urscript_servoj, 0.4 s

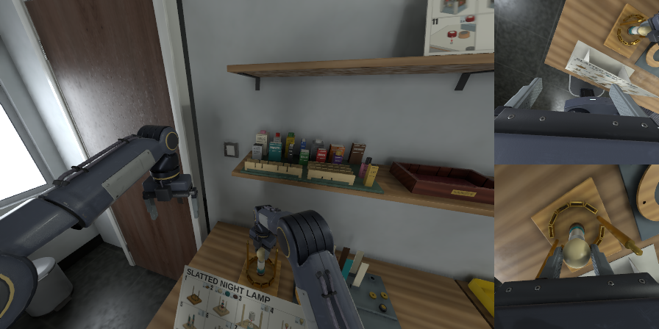R joints -29 57 -29 73 5 57 54, 574 -97 922, 0 0 -100, -71 -70 0, 44. L joints -20 19 1 63 -20 104 17, 457 186 1260, 0 0 -100, 0 -100 0, 110. Torso joints 544. Base. Camera 66 -5 1592, 91 -5 -41, -5 -100 0
servoj([-0.5033, 1.0009, -0.5057, 1.2713, 0.0876, 1.0003, 0.9423]) # right
rq_move(154) # right
servoj([-0.3487, 0.3366, 0.0177, 1.1013, -0.3431, 1.8188, 0.3000]) # left
rq_move(0) # left
set_torso([0.544])
set_base([0.000, 0.000, 0.0000])

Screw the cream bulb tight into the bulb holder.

servoj([-0.5869, 1.0474, -0.6715, 1.2766, 0.2689, 1.0132, 1.5953]) # right
rq_move(119) # right
set_base([0.000, 0.000, -0.0002])
